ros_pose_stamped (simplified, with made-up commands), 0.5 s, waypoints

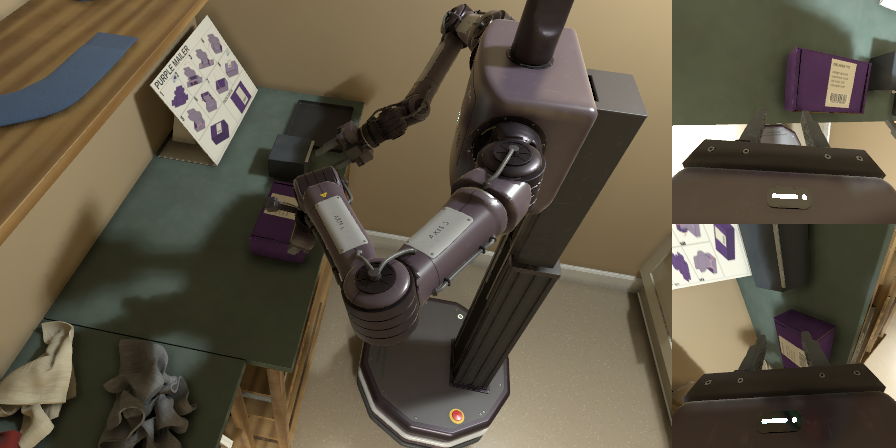R 441 -162 937, 78 18 -60, -62 5 -78, 50. L 446 145 960, 33 -26 -91, -3 -96 26, 50. Base. Camera 247 834 1823, 10 -65 -75, -98 -20 4
right_pose: {position: {x: 0.4415, y: -0.1616, z: 0.9373}, orientation: {x: -0.646, y: 0.619, z: -0.243, w: 0.374}}
right_gripper: {position: 0.0502}
left_pose: {position: {x: 0.4463, y: 0.1455, z: 0.9596}, orientation: {x: 0.977, y: 0.008, z: 0.168, w: 0.133}}
left_gripper: {position: 0.0497}
base: {forward: 0.0000, left: 0.0000, turn_left: 0.000}

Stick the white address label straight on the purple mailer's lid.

finished: true
